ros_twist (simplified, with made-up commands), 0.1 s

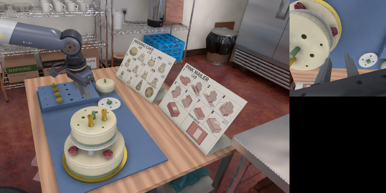R 578 -94 1032, 17 6 -98, -37 93 -1, 31. Base. Camera 410 -829 1502, 44 72 -53, 88 -47 9

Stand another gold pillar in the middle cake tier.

twist: {linear: {x: 0.040, y: 0.230, z: -0.072}, angular: {x: -0.01, y: -0.01, z: 0.13}}
gripper: {position: 0.031}
cmd_vel: {linear: {x: 0.000, y: 0.000}, angular: {z: 0.00}}
